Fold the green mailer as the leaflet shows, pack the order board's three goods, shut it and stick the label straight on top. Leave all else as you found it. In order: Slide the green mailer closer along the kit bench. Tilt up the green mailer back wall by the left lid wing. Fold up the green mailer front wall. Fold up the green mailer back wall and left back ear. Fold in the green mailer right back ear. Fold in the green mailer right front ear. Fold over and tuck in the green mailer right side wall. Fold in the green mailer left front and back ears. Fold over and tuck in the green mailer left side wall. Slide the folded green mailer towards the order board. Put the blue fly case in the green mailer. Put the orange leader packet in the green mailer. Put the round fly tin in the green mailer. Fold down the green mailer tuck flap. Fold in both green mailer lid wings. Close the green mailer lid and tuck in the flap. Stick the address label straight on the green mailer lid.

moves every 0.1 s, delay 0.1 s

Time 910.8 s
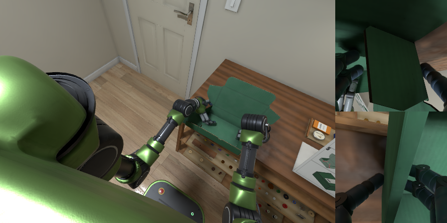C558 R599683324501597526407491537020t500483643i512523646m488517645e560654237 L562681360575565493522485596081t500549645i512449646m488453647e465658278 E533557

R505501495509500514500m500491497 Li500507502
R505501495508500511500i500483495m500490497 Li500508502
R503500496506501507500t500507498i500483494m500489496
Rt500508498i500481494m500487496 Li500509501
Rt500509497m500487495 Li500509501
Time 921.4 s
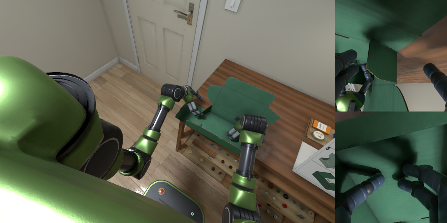C558 R584684335485598509434496425021t500482643i512524644m488516645e560655237 L543674369568571485519503598091t500554646i512446647m488447647e467657286 E533557

Rt500498502i500497502m500504501 L445502501506495521500t500496500i500503500m500502500
Ri500498502 L443503495505496518500t500485499i500511500m500511500
Rt500497502 L448504486t500497500i500503500m500502500
L455504479502499506500t500487498i500511499m500511499
Ri500499502m500501500 L467504471t500505500i500498500m500498500
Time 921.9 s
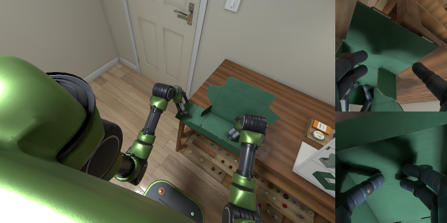C558 R585684335485598509434496425023t500482643i512524644m488519646e560655237 L523676368551585493513500599063t500540645i512459647m488459647e464658280 E533557

L480504466
L501503467
L519502471
Rt500498501i500498502 L532501479
Rt500499501m500499500 L535502487
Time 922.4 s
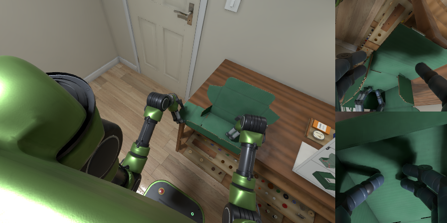C558 R585684335485598509434497425023t500482643i512524644m488520646e560655237 L520677355550586494513499599069t500544645i512458647m488457647e459658267 E533557

L532500503499502500500
Rt500500501i500497502 L529499518499503499500
L532498526499504498500
L537497525499505498500
L542497517500505498500m500503499
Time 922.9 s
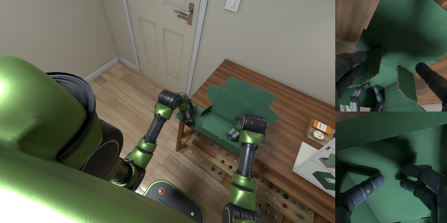C558 R585684335485598509434496425023t500481643i512524644m488519646e560655237 L532677358551586491517500599071t500544645i512457647m488455647e462658274 E533557

L544497507500505498500
Rt500499501i500498502 L543499495500504498500m500503499
L540500487500504498500m500502500
L534501481500504498500
Rt500498501m500501500 L529502478t500503500i500497500m500498500
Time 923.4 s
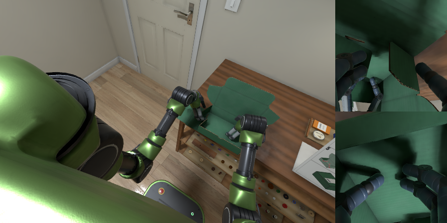C558 R584684334485598508434496425023t500482643i512524644m488519646e560655237 L549676359552585488523500597069t500544645i512457647m488458646e468657283 E533557

L525504477499503499500m500497500
L523504477499503499500t500503500i500497500m500495500
Rt500500501m500499500 L524503478499505499500t500502501i500497500m500494501
Rt500501501i500497502m500498500 L523501482500506500500i500498500m500494501
Ri500496501 L518500488500505500500t500502500
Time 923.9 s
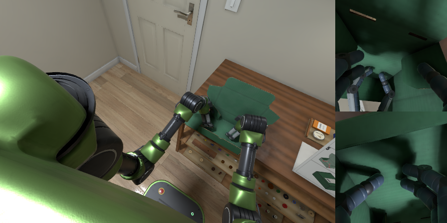C558 R584684335485598508434496425023t500481643i512524644m488520646e560655237 L559676350553584484528500596076t500547646i512454647m488454647e470657282 E533557

L512500493t500502500m500499500
Rt500500501i500497501 L506500497500502500500m500501500
Rt500499501i500498501m500501500 Li500498500
Rt500498501m500502500 Li500499500m500500499
Rt500497502i500499502 Lt500496500i500503500m500502500
